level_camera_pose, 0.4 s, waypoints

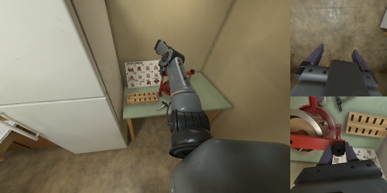R 172 510 803, -1 100 -1, -91 -1 -41, 40. L -202 759 -225, 0 100 0, 8 0 100, 94. Base. Head -85 46. Camera 1532, 0 72 69, 100 0 0
R543627451499600499409499459040 L449690194500600500508500600094 B500500500 E500500

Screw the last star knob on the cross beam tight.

R543627451500600499402500478035 L450690194 E501500
